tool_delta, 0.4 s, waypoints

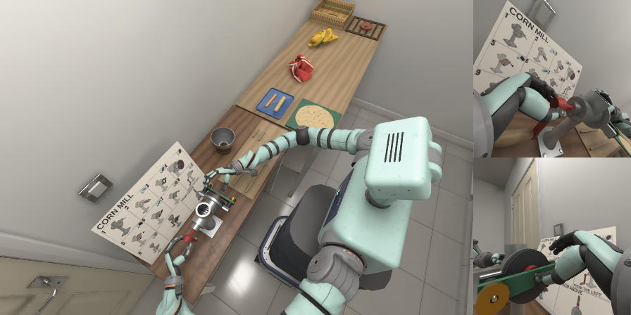R -92 792 326, -45 32 -83, -78 -60 18, 52, tips 13 7 104, 18 72 105, 3 72 105. L -183 811 135, 55 11 83, 83 -4 -55, 20, tips 12 -22 104, 17 -55 105, 4 -56 104. Base. Camera 982, 0 86 51, 100 0 0

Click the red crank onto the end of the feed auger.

R500501501500500500485t501504500i500500500m500500500 L501499508499496498485t505474490i500518493m500508497
